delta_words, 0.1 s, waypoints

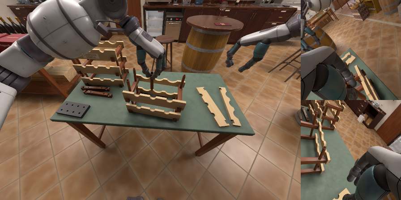R 399 258 425, 0 100 0, -58 0 82, 31, tips 21 32 153, 29 83 154, 5 84 155. L 6 266 369, 3 100 1, -97 3 25, 4, tips 22 -43 153, 30 -68 154, 6 -68 154. Base. Head 5 50. Camera 593, 0 77 64, 100 0 0

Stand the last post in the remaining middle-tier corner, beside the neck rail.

R right 1 down 1 tipaway 0 open 1t500500500i500500500m500500500 L right 76 down 10 away 1 tipaway 1 cw 9 close 4t500489496i500505498m501508496 B500500500 E496497
